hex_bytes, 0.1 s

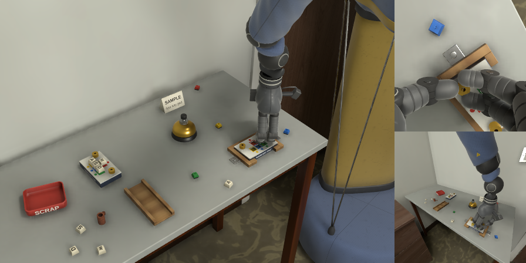R 190 896 1066, 0 100 1, -2 1 -100, 0, tips 0 -13 158, 15 6 159, -15 12 160. Camera 919, 0 64 77, 100 0 0

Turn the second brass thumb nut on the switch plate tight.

8018047F5805811A20FFF800800800800800800800800800
